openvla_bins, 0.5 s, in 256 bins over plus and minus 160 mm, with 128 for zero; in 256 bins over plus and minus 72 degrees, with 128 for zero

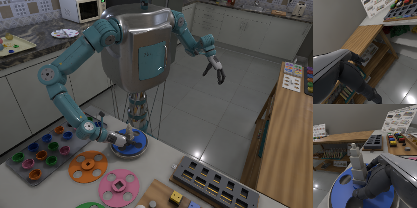R -138 175 969, 39 17 91, 81 41 -42, 41, tips 15 8 124, 14 84 126, 6 44 64. L 339 -156 1185, -8 79 61, -69 -49 54, 96, tips 15 12 123, 21 -106 124, 4 -106 125. Base. Camera 1632, 8 -79 -61

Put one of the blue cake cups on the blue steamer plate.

130 108 112 128 128 128 115 129 129 128 128 128 128 128 128 133 128 128 128 128 128 128 255 128 128 128 128 128 128 128 128 128 128 128 128
